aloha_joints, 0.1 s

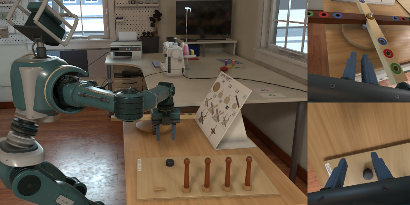R joints 99 82 -103 117 -88 78 -23, 388 -358 95, 8 11 -99, 83 -55 1, 50. L joints 17 47 -27 121 -115 50 -14, 462 121 88, 50 -69 -52, -80 -59 1, 12. Torso joints 265. Base. Camera -391 -1362 625, 56 78 -29, 81 -59 -1
[0.305, 0.813, -0.467, 2.117, -2.003, 0.873, -0.240, 0.11, 1.728, 1.432, -1.805, 2.034, -1.544, 1.360, -0.393, 0.46, 0.265, 0.000, 0.000, 0.000]

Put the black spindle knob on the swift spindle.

[0.305, 0.813, -0.467, 2.117, -2.003, 0.874, -0.240, 0.11, 1.716, 1.509, -1.797, 2.012, -1.588, 1.463, -0.591, 0.46, 0.265, 0.000, 0.000, 0.000]
